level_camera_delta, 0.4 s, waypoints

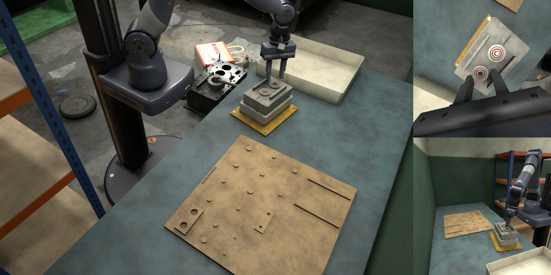R 251 650 916, 3 99 -15, -99 0 -17, 38. Base. Camera 811, 0 73 68, 100 0 0

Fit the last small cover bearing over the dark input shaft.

R422440508500500501517 B500500500
